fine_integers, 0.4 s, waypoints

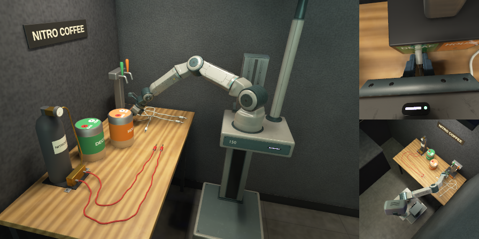R -79 -739 37, 1 -57 -82, -100 -2 0, 15. Base. Camera 1192 -129 738, -87 -18 -45, -23 97 4
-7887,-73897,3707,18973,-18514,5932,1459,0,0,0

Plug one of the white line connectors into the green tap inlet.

-7912,-73818,3783,18924,-18484,6030,3317,5,0,-2
